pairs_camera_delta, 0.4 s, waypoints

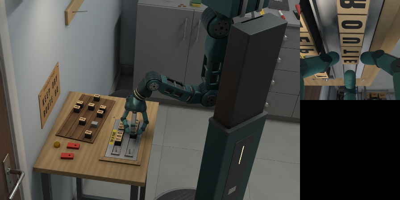R -72 136 1850, -11 98 17, 83 18 -53, 30, tips 0 -27 152, 23 13 151, -13 8 148. Base. Camera 1239, 7 -81 -58

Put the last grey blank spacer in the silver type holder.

position x=+0 y=+0 z=+0 grip=+8 thumb thumb_x=+0 thumb_y=-1 thumb_z=+0 index index_x=+0 index_y=+0 index_z=+0 middle middle_x=-10 middle_y=+5 middle_z=+3 | base forward=+0 left=+0 turn_left=+0.0
